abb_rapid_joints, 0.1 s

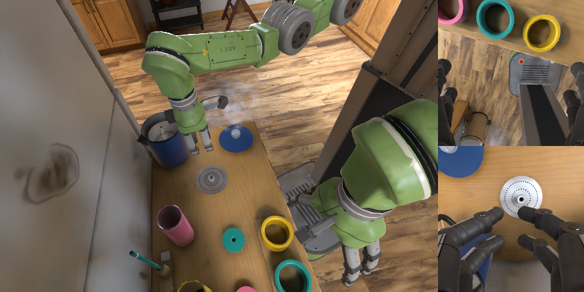R joints -10 -3 77 33 124 145 58, 516 -109 168, -9 2 -100, 26 97 -1, 15, tips 18 -15 147, 18 16 147, -18 15 146, -18 -16 146. L joints 4 -45 95 66 111 158 -162, 403 219 201, 0 0 -100, 0 -100 0, 126, tips 18 74 147, 18 -74 147, -18 -74 147, -18 74 147. Torso joints 782. Base. Camera 592 257 630, -19 -57 -80, -90 43 -9
T_ROB_R: MoveAbsJ [-10.5,-3.4,76.8,33.2,124.2,144.9,58.4], vmax, fine, tool0;
T_ROB_R: g_MoveTo 14.8;
T_ROB_R: Set_thumb [18.4,-15.3,146.7];
T_ROB_R: Set_index [18.4,15.6,146.7];
T_ROB_R: Set_middle [-18.4,15.4,146.5];
T_ROB_R: Set_ring [-18.4,-15.6,146.4];
T_ROB_L: MoveAbsJ [3.7,-45.1,95.3,66.2,111.3,157.9,-162.4], vmax, fine, tool0;
T_ROB_L: g_MoveTo 126.1;
T_ROB_L: Set_thumb [18.4,74.0,146.6];
T_ROB_L: Set_index [18.4,-74.1,146.5];
T_ROB_L: Set_middle [-18.4,-74.1,146.5];
T_ROB_L: Set_ring [-18.4,74.1,146.5];
Set_torso [781.8];
Set_base [0.0,0.0,0.0];

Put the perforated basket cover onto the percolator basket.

T_ROB_R: MoveAbsJ [-12.8,-2.1,67.1,37.1,129.7,140.1,64.8], vmax, fine, tool0;
T_ROB_R: g_MoveTo 14.7;
T_ROB_R: Set_thumb [18.4,-14.5,146.8];
T_ROB_R: Set_index [18.4,15.9,146.8];
T_ROB_R: Set_middle [-18.4,16.1,146.5];
T_ROB_R: Set_ring [-18.4,-15.7,146.3];
T_ROB_L: MoveAbsJ [3.7,-45.1,95.4,66.0,111.3,157.9,-162.4], vmax, fine, tool0;
Set_base [0.2,0.1,0.0];
